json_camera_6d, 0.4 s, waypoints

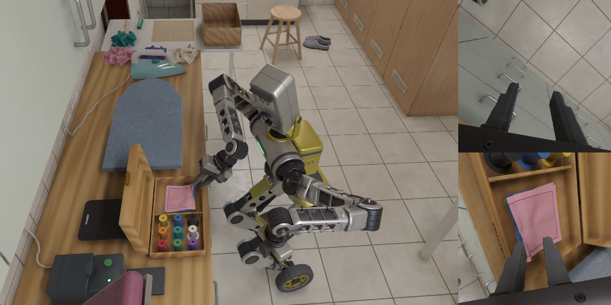R -107 111 1365, -64 58 50, -76 -39 -52, 22. L 130 335 1181, -3 71 70, 53 61 -59, 40. Base. Camera 1128, 3 -71 -70
{"right": {"position": [-0.107, 0.111, 1.365], "rotation": [0.108, 0.712, -0.693, -0.763, -0.388, -0.517], "gripper": 0.022}, "left": {"position": [0.130, 0.335, 1.181], "rotation": [0.850, -0.353, 0.391, 0.526, 0.608, -0.595], "gripper": 0.040}, "base": [0.000, 0.000, 0.000]}

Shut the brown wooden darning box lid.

{"right": {"position": [-0.101, 0.031, 1.288], "rotation": [0.107, 0.712, -0.694, -0.763, -0.388, -0.517], "gripper": 0.022}, "left": {"position": [0.133, 0.262, 1.109], "rotation": [0.850, -0.353, 0.391, 0.526, 0.608, -0.595], "gripper": 0.040}, "base": [0.000, 0.000, 0.000]}
